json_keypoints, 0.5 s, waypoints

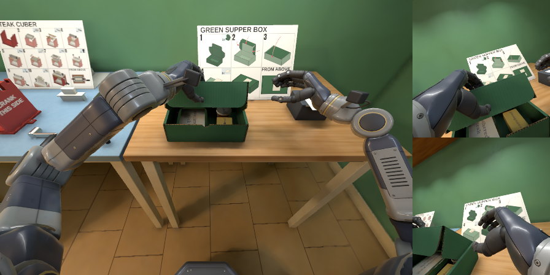R 570 -218 1023, 40 84 -37, 81 -14 57, 42, tips 15 18 125, 21 75 125, 4 76 125, -13 75 122, -28 78 109. L 542 17 1037, 46 -47 -75, -85 0 -53, 45, tips 16 -17 125, 21 -75 125, 4 -78 125, -12 -82 121, -27 -79 109. Base. Head 0 45. Camera 114 -1 1270, 71 0 -71, 0 -100 0
{"right": {"points": [522.1, -318.4, 1067.5, 545.2, -214.0, 1005.0, 595.6, -222.4, 1040.3], "thumb": [14.9, 18.2, 124.7], "index": [21.3, 75.0, 125.2], "middle": [4.2, 75.6, 125.4], "ring": [-13.0, 75.3, 121.6], "little": [-27.6, 77.6, 109.1]}, "left": {"points": [486.5, 73.4, 1126.9, 514.7, 16.7, 1020.0, 569.5, 16.4, 1054.1], "thumb": [16.2, -17.4, 124.6], "index": [20.8, -75.5, 125.3], "middle": [4.1, -78.4, 125.2], "ring": [-12.2, -82.5, 121.5], "little": [-27.2, -79.2, 109.4]}, "base": [0.0, 0.0, 0.000], "head": [-0.001, 0.785]}

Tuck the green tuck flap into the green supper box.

{"right": {"points": [523.0, -324.2, 1069.6, 545.9, -219.7, 1007.0, 596.4, -228.1, 1042.3], "thumb": [14.8, 17.9, 124.8], "index": [21.3, 74.8, 125.9], "middle": [4.3, 75.7, 125.4], "ring": [-12.9, 75.4, 121.6], "little": [-27.6, 77.8, 109.0]}, "left": {"points": [456.9, 73.5, 1082.5, 526.6, 17.1, 1000.0, 552.9, 16.8, 1033.5], "thumb": [15.4, -23.4, 123.3], "index": [20.7, -69.7, 124.7], "middle": [4.1, -72.9, 124.1], "ring": [-12.2, -80.3, 121.5], "little": [-27.0, -79.7, 109.4]}, "base": [0.0, -0.2, 0.000]}
